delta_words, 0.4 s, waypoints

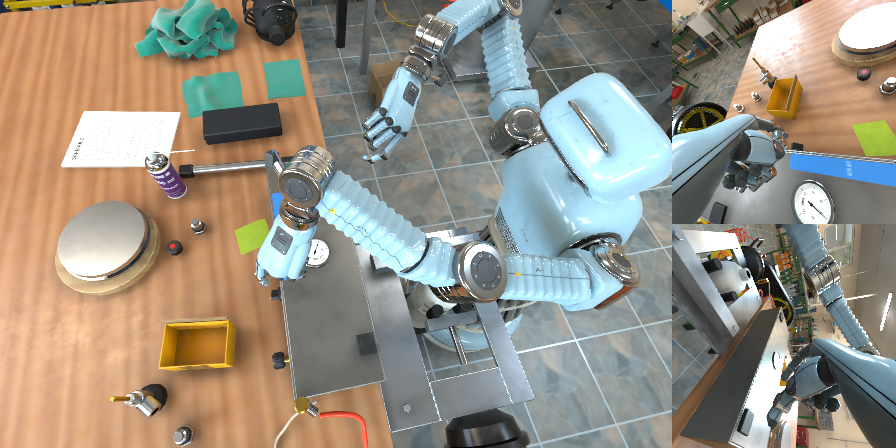R 92 603 510, -63 77 10, -11 4 -99, 29, tips 17 52 128, 16 126 127, 6 68 81, -9 63 71, -20 61 62. L -72 641 249, 31 87 38, 55 -49 68, 0, tips 35 -119 85, 32 -167 127, 6 -63 69, -9 -58 63, -21 -58 57. Camera 1630, 2 89 45, 100 -3 0

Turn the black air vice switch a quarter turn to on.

done
